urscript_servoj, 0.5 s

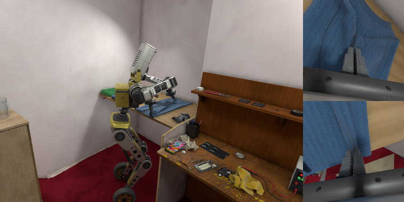R joints 109 -17 -104 115 -80 81 -88, 207 54 864, 17 -23 -96, 56 -78 29, 4. L joints 101 71 -114 101 55 -56 101, 537 429 876, 57 24 -79, 72 -60 34, 3. Torso joints 343. Base. Camera -106 -1462 1492, 19 93 -32, 98 -18 6
servoj([1.9090, -0.2934, -1.8178, 2.0070, -1.3965, 1.4212, -1.5446]) # right
rq_move(245) # right
servoj([1.7611, 1.2339, -1.9908, 1.7561, 0.9615, -0.9730, 1.7623]) # left
rq_move(248) # left
set_torso([0.343])
set_base([0.000, 0.000, 0.0000])

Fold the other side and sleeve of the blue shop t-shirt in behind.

servoj([1.8882, -0.3056, -1.8233, 1.9968, -1.4136, 1.3954, -1.5361]) # right
rq_move(242) # right
servoj([1.7443, 1.2537, -1.9938, 1.7462, 0.9660, -0.9923, 1.7803]) # left
rq_move(249) # left
set_base([0.000, 0.000, -0.0002])
